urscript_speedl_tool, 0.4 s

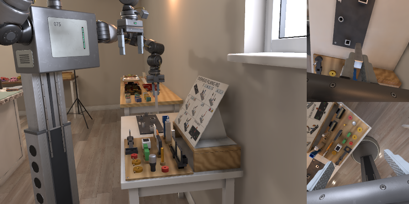R -86 3 1048, 0 100 0, -54 0 -84, 110. L 5 277 1628, 0 100 0, 99 0 12, 15. Base. Camera 512, -1 20 98, 100 4 0

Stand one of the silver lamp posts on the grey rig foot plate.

speedl(in_tool([0.000, 0.000, 0.000, 0.00, 0.00, 0.00]), a=5) # right
rq_move(0) # right
speedl(in_tool([0.231, -0.033, 0.069, 0.00, 0.00, 0.00]), a=5) # left
rq_move(254) # left
set_base([0.000, 0.000, 0.000])
